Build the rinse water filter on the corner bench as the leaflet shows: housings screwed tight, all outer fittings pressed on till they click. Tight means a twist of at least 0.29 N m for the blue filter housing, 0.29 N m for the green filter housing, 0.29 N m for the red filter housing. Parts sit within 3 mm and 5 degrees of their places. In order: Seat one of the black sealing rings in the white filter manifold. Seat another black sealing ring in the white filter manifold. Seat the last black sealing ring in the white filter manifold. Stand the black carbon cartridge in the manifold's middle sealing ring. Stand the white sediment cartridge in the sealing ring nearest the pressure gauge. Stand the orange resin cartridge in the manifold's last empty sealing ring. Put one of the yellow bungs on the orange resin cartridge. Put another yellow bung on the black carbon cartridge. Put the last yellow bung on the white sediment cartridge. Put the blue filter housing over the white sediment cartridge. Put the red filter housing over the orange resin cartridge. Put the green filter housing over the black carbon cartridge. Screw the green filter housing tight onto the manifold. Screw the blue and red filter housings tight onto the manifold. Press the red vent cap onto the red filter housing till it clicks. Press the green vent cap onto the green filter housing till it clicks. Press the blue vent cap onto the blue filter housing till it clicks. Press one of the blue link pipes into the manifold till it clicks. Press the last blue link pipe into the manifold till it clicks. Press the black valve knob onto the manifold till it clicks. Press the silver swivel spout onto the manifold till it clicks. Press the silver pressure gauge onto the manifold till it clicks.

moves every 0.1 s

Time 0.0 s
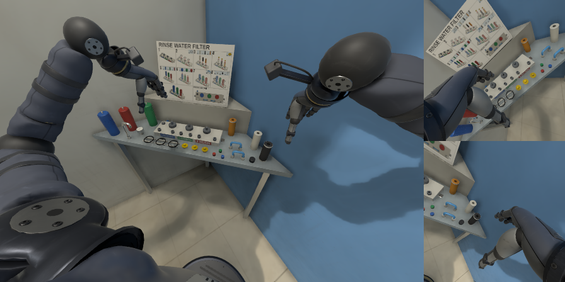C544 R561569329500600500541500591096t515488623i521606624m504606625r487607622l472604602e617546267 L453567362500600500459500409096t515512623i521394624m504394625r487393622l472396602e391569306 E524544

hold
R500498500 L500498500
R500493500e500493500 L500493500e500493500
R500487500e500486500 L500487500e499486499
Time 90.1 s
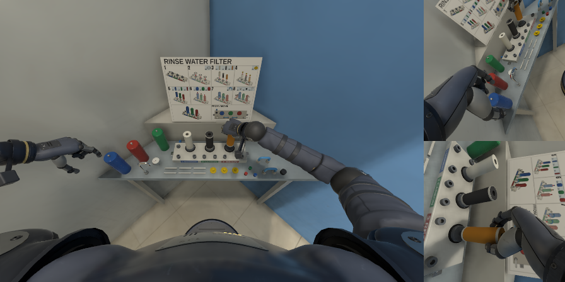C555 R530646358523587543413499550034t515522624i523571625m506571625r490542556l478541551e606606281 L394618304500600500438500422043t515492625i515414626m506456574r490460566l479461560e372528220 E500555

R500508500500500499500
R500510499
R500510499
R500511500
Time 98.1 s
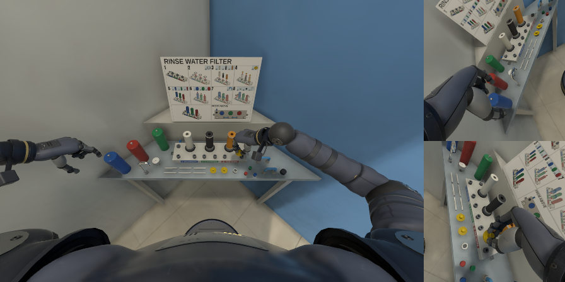C555 R536639329500600500424500565006t515534625i524555625m506556625r490542557l478541552e620599272 L394618304500600500438500422043t515492625i515414626m506456574r490460566l479461560e372528220 E500555

R490491552499499501500
R490499555
R491502550
R494506535
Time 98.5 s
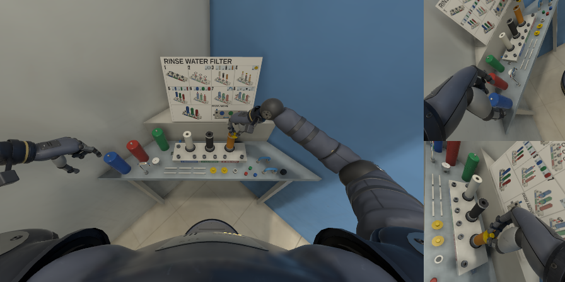C555 R531635353499600499423500564006t515534625i524555625m506556625r490542557l478541552e608599285 L394618304500600500438500422043t515492625i515414626m506456574r490460566l479461560e372528220 E500555

R497509520
R499507508
hold
R501501500
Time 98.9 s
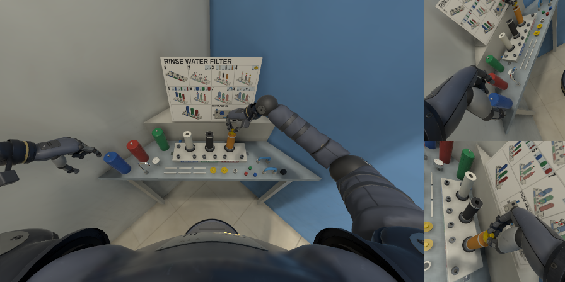C555 R530637359499600499423500564006t515534625i524555625m506556625r490542557l478541552e605600288 L394618304500600500438500422043t515492625i515414626m506456574r490460566l479461560e372528220 E500555

hold
R500501500
R500504500
R501506500
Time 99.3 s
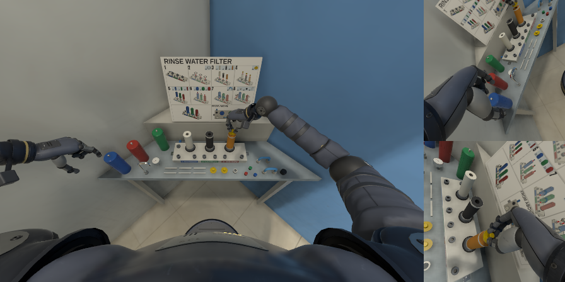C555 R531638359499600499423500564006t515534625i524555625m506556625r490542557l478541552e605600288 L394618304500600500438500422043t515492625i515414626m506456574r490460566l479461560e372528220 E500555

R501507500501500499500
R500508500
R500508500500500500500
R500507500
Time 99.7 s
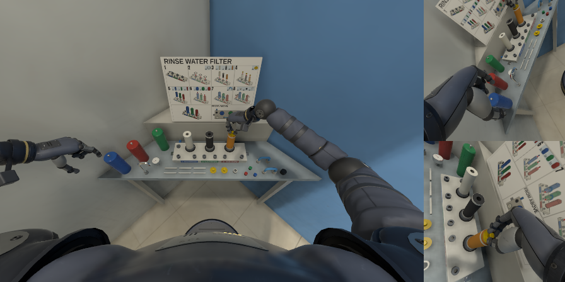C555 R531642359500600500423500564006t515534625i524555625m506556625r490542557l478541552e604601287 L394618304500600500438500422043t515492625i515414626m506456574r490460566l479461560e372528220 E500555

R500504500
R500502500
hold
hold
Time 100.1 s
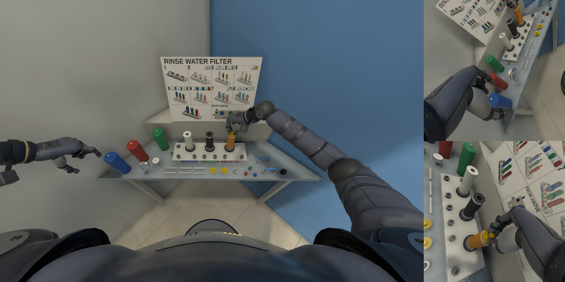C555 R531643359500600500423500564006t515534625i524555625m506556625r490542557l478541552e604602287 L394618304500600500438500422043t515492625i515414626m506456574r490460566l479461560e372528220 E500555

Rt500506498i499497499m500497499r500501500
Rt500502500i500499500m500499500r500501500
Rt500499500i500501500m500501500r500499500
Rt500498500i500502500m500502500r500499500
Rt500497500i500504500m500504500
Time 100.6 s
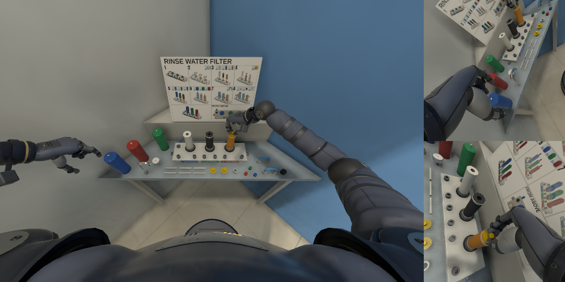C555 R531642359500600500423500564008t515533625i524556626m506557626r490541558l478541552e604602287 L394618304500600500438500422043t515492625i515414626m506456574r490460566l479461560e372528220 E500555

Rt500496500i500505500m500504500
Rt500494500i500509500m500509500r500500502l501498502
Rt500496500m500507500r500501504l501498503
Rr500499506l501499505
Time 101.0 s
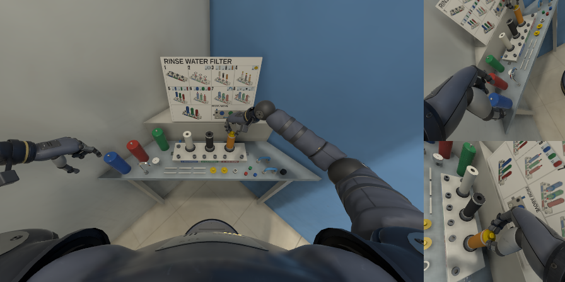C555 R531642359500600500423500564023t515527625i524565625m506565626r490541559l479539554e604602287 L394618304500600500438500422043t515492625i515414626m506456574r490460566l479461560e372528220 E500555

Rr500500504l500500504
hold
Rr500500502l500500502
hold
Rt500501500
Rr500499501
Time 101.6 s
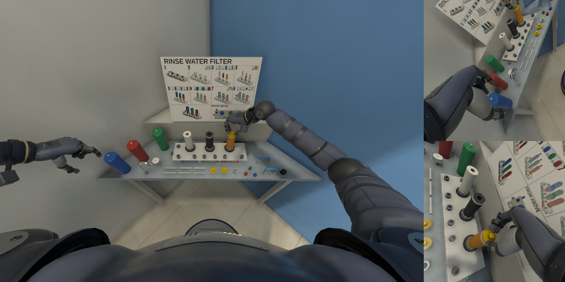C555 R531642359500600500423500564025t515527625i524567625m506567626r490541565l478539559e604602287 L394618304500600500438500422043t515492625i515414626m506456574r490460566l479461560e372528220 E500555

R500498500t500499500i500501500m500501500
R500490499
R499482496
R495480482500502500500
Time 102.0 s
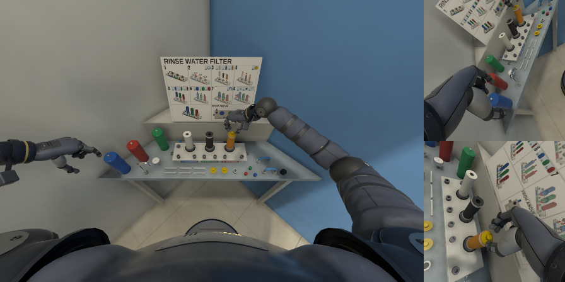C555 R530638358500600500423500564026t515526625i524567625m506567626r490540566l478539559e605601287 L394618304500600500438500422043t515492625i515414626m506456574r490460566l479461560e372528220 E500555

R492484467500505500500
R490500459500507500500
R489518458500506500500
R490533463499505500500
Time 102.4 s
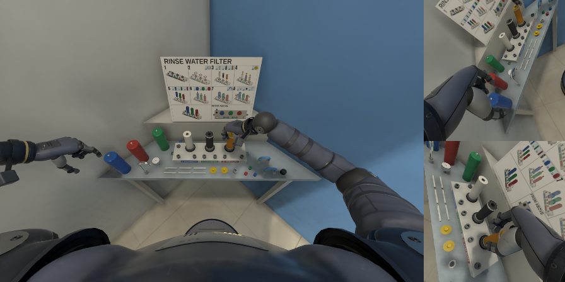C555 R526640340500600500430500571027t515526625i524567625m506567626r490540566l478539559e609604281 L394618304500600500438500422043t515492625i515414626m506456574r490460566l479461560e372528220 E500555

R492541470499505500500
R493546475500504500500
R493547477500503500500
R494545480500503500500
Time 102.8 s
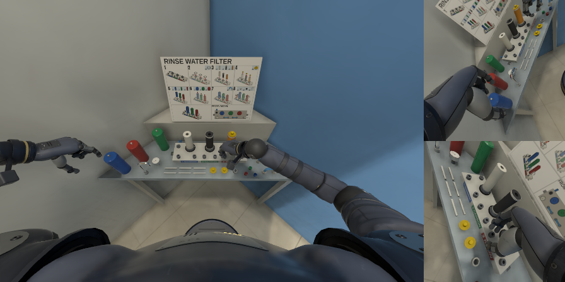C555 R522660329500600500434500575027t515526625i524568625m506567626r490540566l478539559e607613270 L394618304500600500438500422043t515492625i515414626m506456574r490460566l479461560e372528220 E500555

R496541483
R498532490500501500500e496508489
R499523496e497504495
R500512499
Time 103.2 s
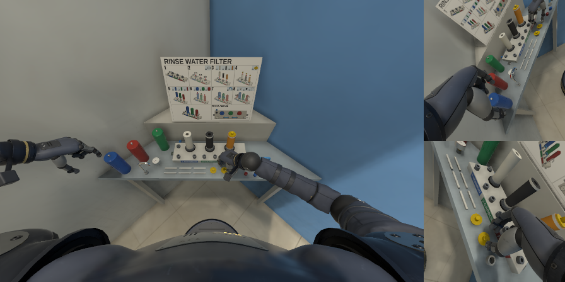C555 R521673325500600500436500576027t515526625i524568625m506567626r490540566l478539559e605618264 L394618304500600500438500422043t515492625i515414626m506456574r490460566l479461560e372528220 E500555

R500504500
hold
hold
hold
hold
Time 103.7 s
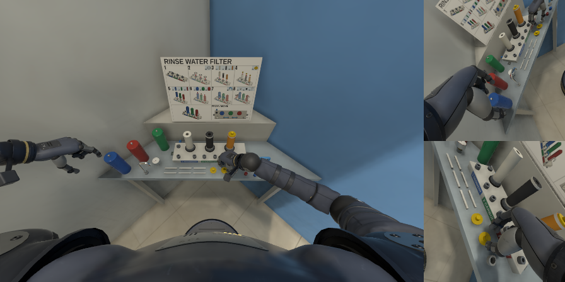C555 R522673325500600500436500576027t515526625i524568625m506567626r490540566l478539559e605618264 L394618304500600500438500422043t515492625i515414626m506456574r490460566l479461560e372528220 E500555

R501507501
R501514501
R500515500501500500500
R500512499
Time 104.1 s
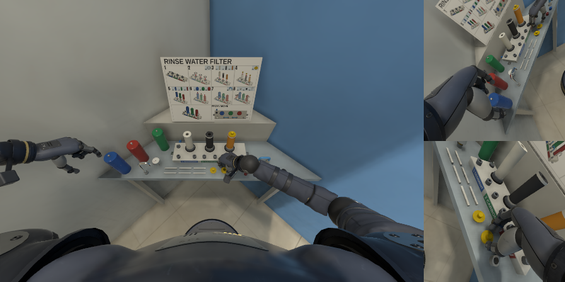C555 R522678326500600500436500576027t515526625i524568625m506567626r490540566l478539559e604619263 L394618304500600500438500422043t515492625i515414626m506456574r490460566l479461560e372528220 E500555

R500507499
hold
hold
Rt500506500i500495500m500495500
Rt500507500m500494500
